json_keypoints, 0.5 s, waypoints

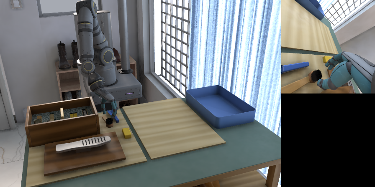R 431 -53 72, 12 -8 -99, 80 59 5, 40, tips 13 13 104, 18 66 105, 3 65 105. Base. Camera 1516 -239 659, -87 27 -41, 31 95 -3
{"arm": {"points": [416.9, -44.1, 191.2, 407.0, -71.0, 70.9, 455.3, -35.3, 74.0], "thumb": [12.8, 13.0, 104.3], "index": [17.7, 65.9, 105.4], "middle": [3.2, 65.4, 105.3]}, "base": [0.0, 0.0, 0.000]}

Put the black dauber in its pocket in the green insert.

{"arm": {"points": [416.9, -43.4, 169.9, 407.8, -71.4, 49.8, 455.3, -35.6, 52.7], "thumb": [13.0, 13.2, 104.3], "index": [17.7, 66.1, 105.4], "middle": [3.3, 65.4, 105.3]}, "base": [0.1, 0.1, 0.000]}
